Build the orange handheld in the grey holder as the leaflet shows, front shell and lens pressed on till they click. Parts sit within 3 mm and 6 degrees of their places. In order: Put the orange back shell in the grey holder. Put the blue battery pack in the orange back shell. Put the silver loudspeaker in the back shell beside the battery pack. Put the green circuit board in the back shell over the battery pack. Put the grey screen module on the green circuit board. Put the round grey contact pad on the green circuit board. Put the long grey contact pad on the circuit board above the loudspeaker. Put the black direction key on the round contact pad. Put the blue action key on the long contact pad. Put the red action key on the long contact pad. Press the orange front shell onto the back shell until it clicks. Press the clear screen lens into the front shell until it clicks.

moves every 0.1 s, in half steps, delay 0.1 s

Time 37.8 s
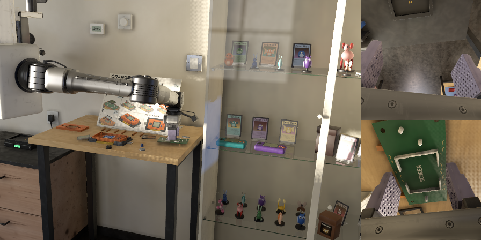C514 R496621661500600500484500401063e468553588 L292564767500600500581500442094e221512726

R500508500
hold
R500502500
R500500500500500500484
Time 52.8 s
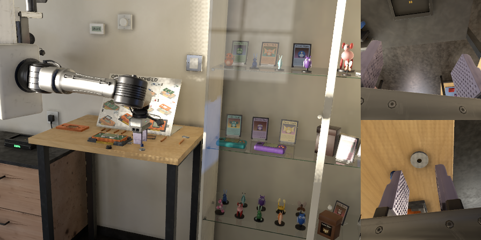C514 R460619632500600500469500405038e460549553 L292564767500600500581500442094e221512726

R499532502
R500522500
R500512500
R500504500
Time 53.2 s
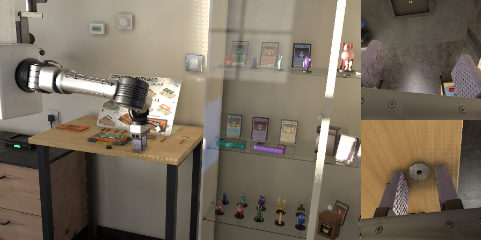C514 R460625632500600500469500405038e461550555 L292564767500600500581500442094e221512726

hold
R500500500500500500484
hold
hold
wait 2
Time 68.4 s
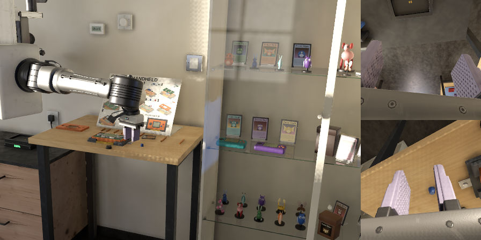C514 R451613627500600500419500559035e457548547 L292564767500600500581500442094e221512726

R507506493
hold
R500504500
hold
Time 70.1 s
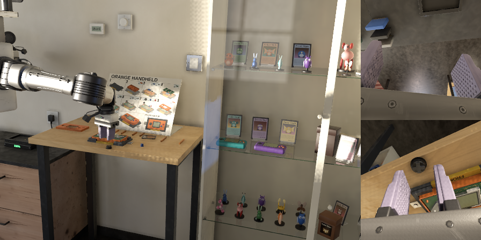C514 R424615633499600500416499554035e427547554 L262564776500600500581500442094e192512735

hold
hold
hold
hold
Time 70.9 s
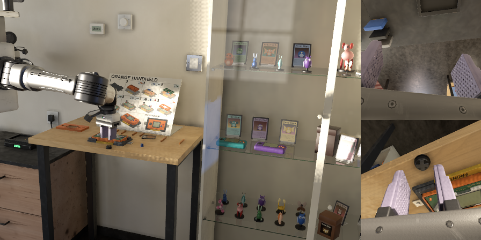C514 R426614633500600500416500554035e427547553 L263564776500600500581500442094e192512735

R496548502500508500500
R499542502
R500530500
R500516500
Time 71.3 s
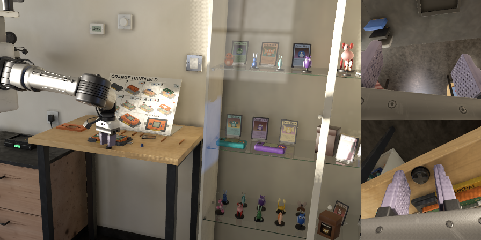C514 R425623633500600500419500558035e429549556 L263564776500600500581500442094e192512735

hold
R500502500
R500500500500500500485
hold
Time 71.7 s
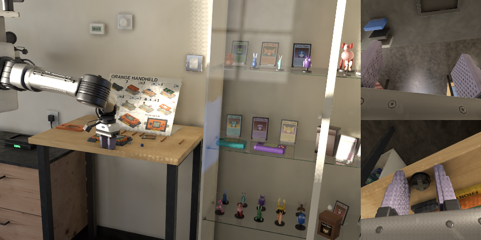C514 R425625633500600500419500558035e429550557 L263564776500600500581500442094e192512735

hold
R500500500
hold
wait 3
R500492500
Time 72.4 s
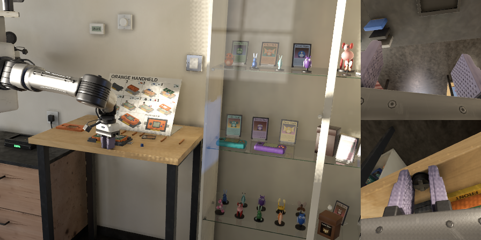C514 R425625633500600500419500558022e429550557 L263564776500600500581500442094e192512735

R500482500
R499464502
R497450505
R488450523500494500500
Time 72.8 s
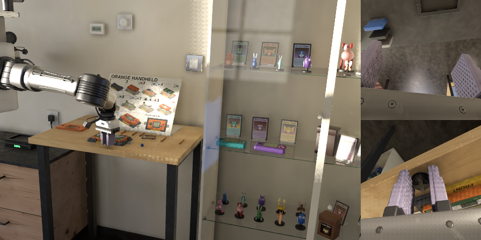C514 R425622633500600500419500558022e428549556 L263564776500600500581500442094e192512735

R477462547500486500500
R462482578500476500500
R450494596500472500500
R447500604500470500500e540524619
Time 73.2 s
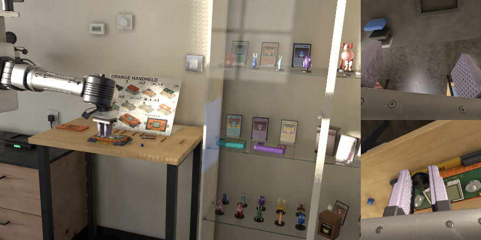C514 R420614642500600500414500550022e432550563 L263564775500600500581500442094e192512735

R451502597500472500500
R464508570500478500500
R476512541500486500500
R489512517
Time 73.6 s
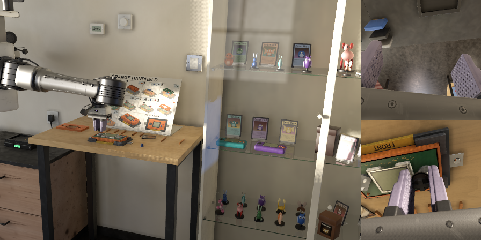C514 R410615662500600500405500532022e438555585 L263564776500600500581500442094e192512735

R498508506
R502506501
hold
hold
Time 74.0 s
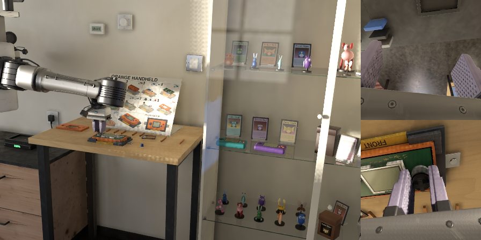C514 R409616663500600500405500530022e439556588 L263564776500600500581500442094e192512735

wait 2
R500502500
R500504500500502500500
R500508500
R500508500
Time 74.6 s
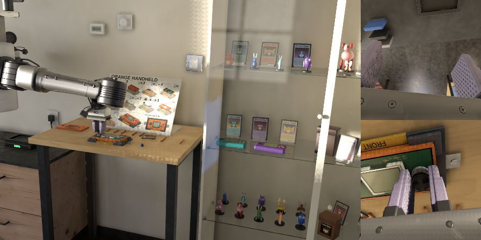C514 R409617663500600500405500531022e439557588 L263564776500600500581500442094e192512735

R500510500
R501510498
hold
hold
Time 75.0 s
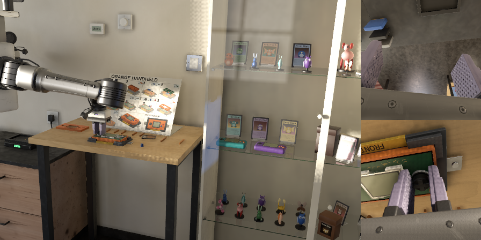C514 R409619663500600500405500531022e439557588 L263564776500600500581500442094e192512735

R500500500
hold
R500500500500500500506
hold
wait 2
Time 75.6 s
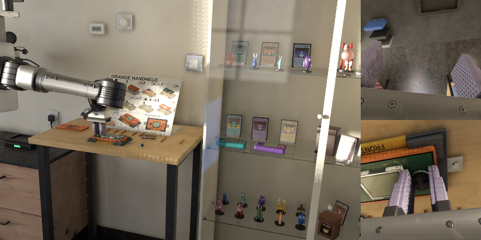C514 R409619663500600500405500531022e438557588 L263564776500600500581500442094e192512735

hold
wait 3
R500492500
R503482499500500500496
R516472494
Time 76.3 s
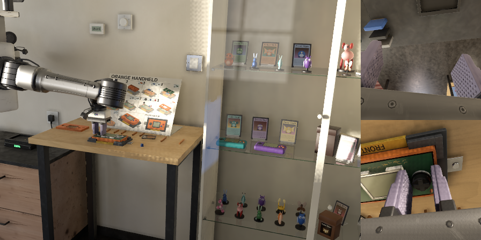C514 R409618663500600500405500531028e439557588 L263564776500600500581500442094e192512735

R536468485
R570476469
R600490456
R618498448
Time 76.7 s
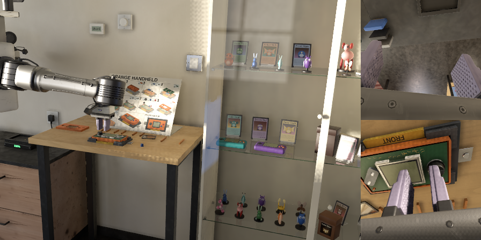C514 R414613661500600500405500531024e438554582 L263564776500600500581500442094e192512735

R620500447
R622502448
R619506449
R606514454
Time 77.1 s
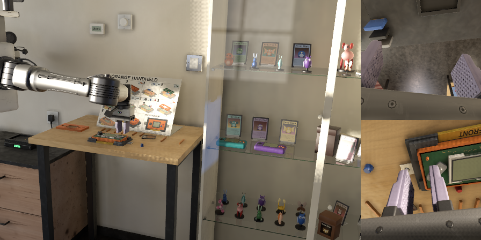C514 R442613649500600500405500531024e434551569 L263564776500600500581500442094e192512735

R584524462
R550524478
R522518493
R506510499
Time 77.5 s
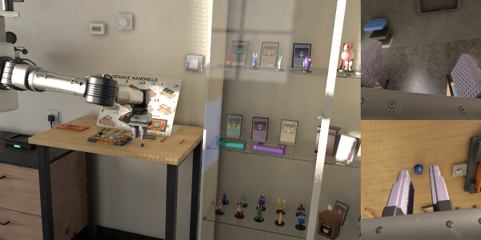C514 R459616641500600500405500531024e433551566 L263564776500600500581500442094e192512735

R500504500
hold
hold
hold
R500514500
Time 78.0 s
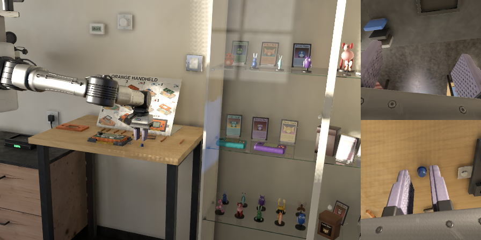C514 R460618641500600500405500531024e433551566 L263564776500600500581500442094e192512735

R500528500500498500500e503500507
R500536500
R501530503
R500522500
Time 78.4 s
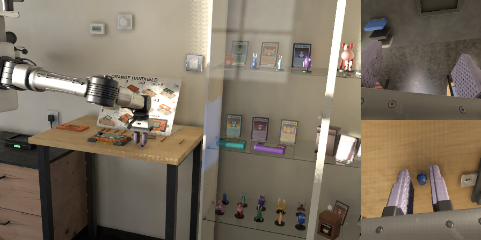C514 R460623641500600500405500530024e434552568 L263564776500600500581500442094e192512735

R500510500
R500504500
hold
R500500500500500500485
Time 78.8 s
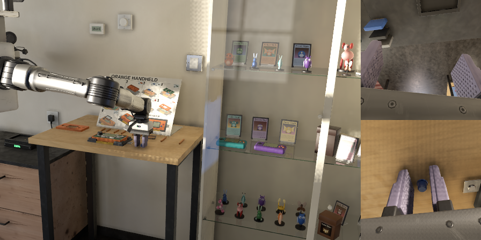C514 R460625641500600500405500530024e434553568 L263564776500600500581500442094e192512735

hold
hold
hold
hold
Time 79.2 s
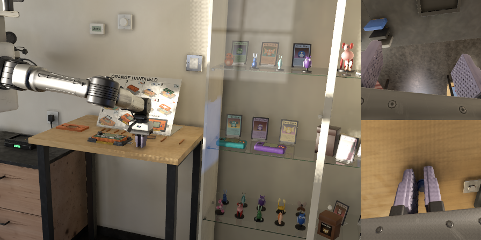C514 R460625641500600500405500530011e434553568 L263564776500600500581500442094e192512735

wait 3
R500490500
R499478502
R496454502
R487438506
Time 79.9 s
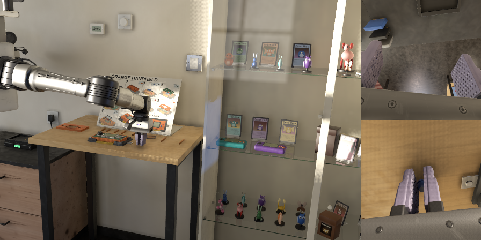C514 R460622641500600500405500530011e434552568 L263564776500600500581500442094e192512735

R456442517
R424462529
R395484541
R388498544
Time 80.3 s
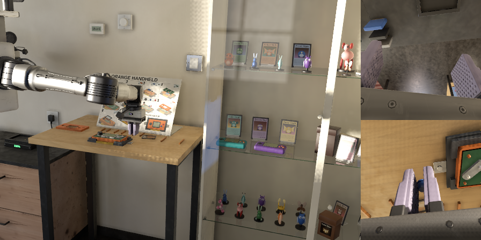C514 R449612645500600500405500530011e433550566 L263564776500600500581500442094e192512735

R407512537
R436520525e510504525
R469520511
R491514503
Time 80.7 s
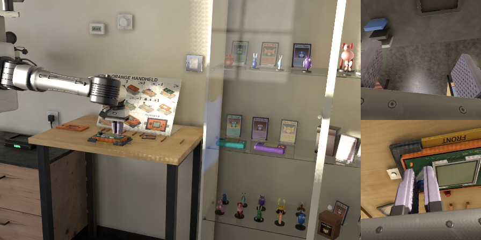C514 R432615652500600500405500530011e435552572 L263564776500600500581500442094e192512735

hold
R500504500
hold
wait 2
R500504500
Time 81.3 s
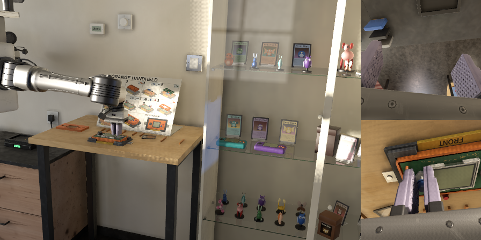C514 R431616652500600500405500530011e436552573 L263564776500600500581500442094e192512735

R500508500
R500510500
R500508500
R500508500
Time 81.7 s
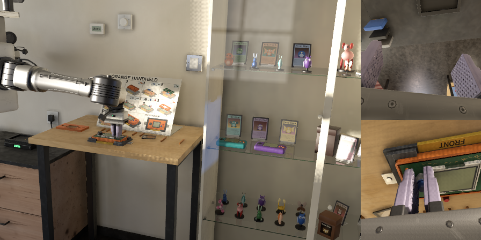C514 R431617652500600500405500530011e436552573 L263564776500600500581500442094e192512735

R500510500
hold
hold
hold
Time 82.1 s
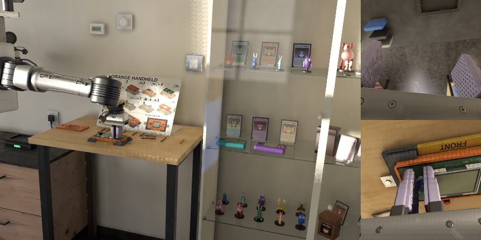C514 R431619652500600500405500530011e436553573 L263564776500600500581500442094e192512735

R500500500500500500506
hold
hold
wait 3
R500492500
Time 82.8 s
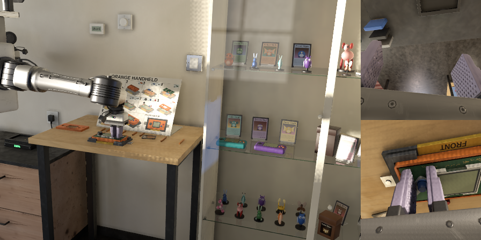C514 R431619652500600500405500530017e436553573 L263564776500600500581500442094e192512735

R501484503500500500507
R501472517
R499468538
R497476574
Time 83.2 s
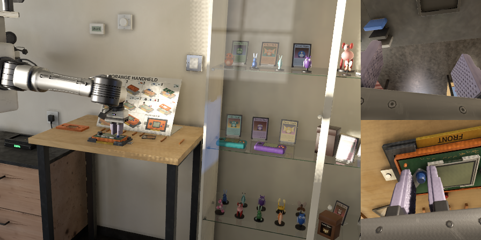C514 R431616653500600500405500530019e436552574 L263564775500600500581500442094e192512735

R496492602
R494508605
R495516585
R497516548
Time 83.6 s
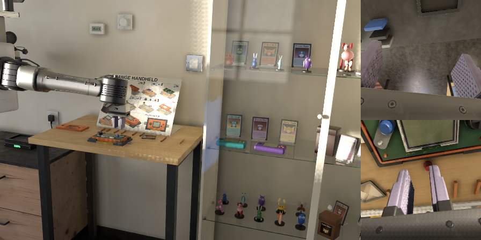C514 R430614674500600500405500530024e439555591 L263564776500600500581500442094e192512735

R500512519
R501508503
hold
hold
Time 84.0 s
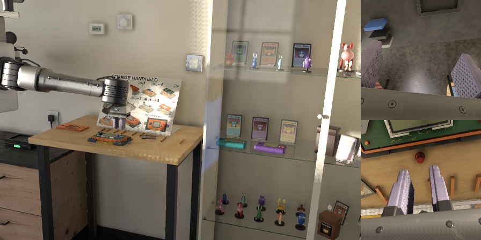C514 R430616678500600500405500530024e439557598 L263564776500600500581500442094e192512735

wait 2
R502516501500502500500
R501534503
R499542502
R497536501
